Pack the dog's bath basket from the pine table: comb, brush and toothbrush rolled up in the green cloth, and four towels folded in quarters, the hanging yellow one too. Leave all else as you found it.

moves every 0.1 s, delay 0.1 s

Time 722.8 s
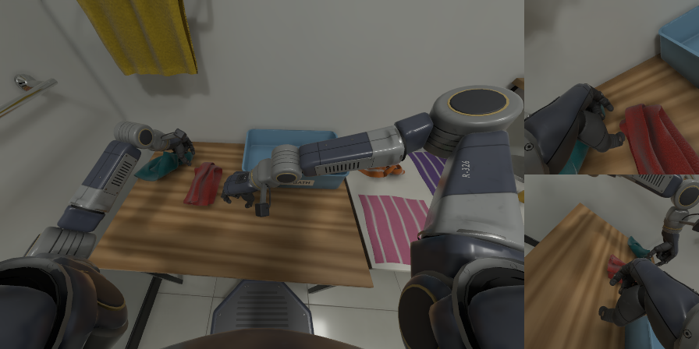C552 R483620317493600501403493522028t515517624i515576625m506544574r490540566l479539559e585542310 L431623369521598499498499400028t516483624i515424626m506457574r490460566l479461560e395597274 E500552

R479504509500496500500e480510509 L472485483503501492500e492503477
R476505510500496500500i500501500e478512509 L471486481503501492500i500499500e492502477
R474505511501496500500e478515509 L470487480503501491500
R474505511501496501500e477518508 L470487480503502491500
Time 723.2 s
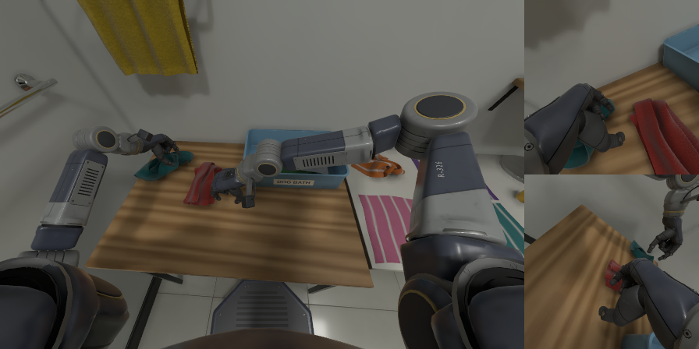C552 R473622322494600500401494515028t515517624i515577625m506544574r490540566l479539559e577546314 L419617362533594504497505400028t516483624i515423626m506457574r490460566l479461560e392599264 E500552

R475506511500496501500e476519507 L470488480503502492500
R475506511500496500500t500499500e476519506 L472489480503501492500
R476506510501496500500e477518504 L475489482503501491500
R478506508501496501500e476514503 L477490484502501491500
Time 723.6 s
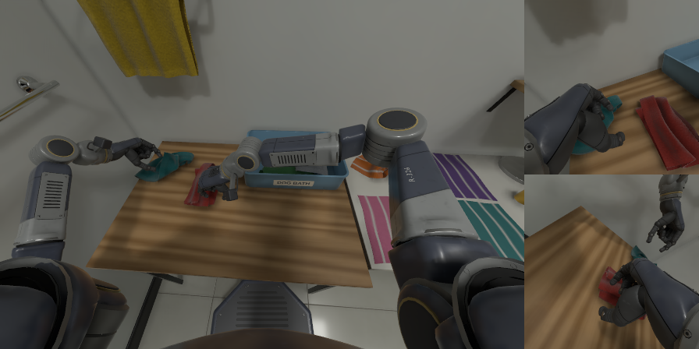C552 R461626327494600500401494509029t515517624i515577625m506544574r490540566l479539559e567555317 L406613354545589507496510401028t516483624i515423626m506457574r490460566l479461560e391601255 E500552

R480505507500497501500e478512502 L480490486501501492500
R481505506500498500500 L483490487501501493500e498497496
R482505505500498500500 L485491487500500493500
R482505505 L485492488500500494500
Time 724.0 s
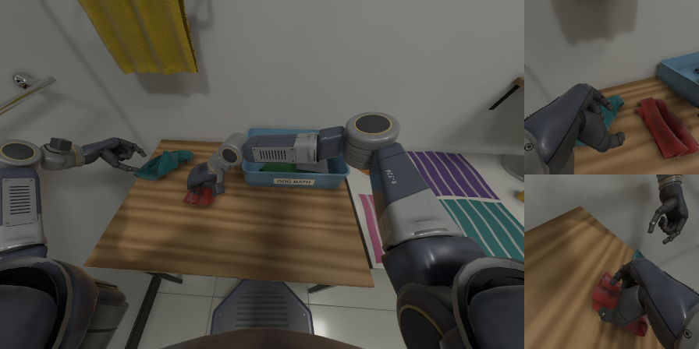C552 R452627330493600500400493504029t515516624i515577625m506544574r490540566l479539559e557559318 L398607348556583509496513401028t516483624i515423626m506457574r490460566l479461560e390601251 E500552

R483507505501499500500 L486494489500501494500
R482507505501498501500 L487493490500501493500
R483507504500498501500 L488494490500500493500
R485506503 L490495490500500494500
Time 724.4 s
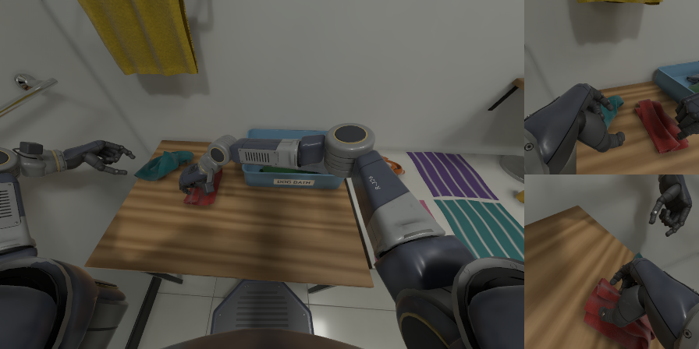C552 R444631333493600500400493502029t515516624i515577625m506544574r490540566l479539559e549564318 L392605344564576508497513401028t516483624i515423626m506457574r490460566l479461560e389599250 E500552

R491503502501499500500 L495496494500501496500
hold
hold
L502499499
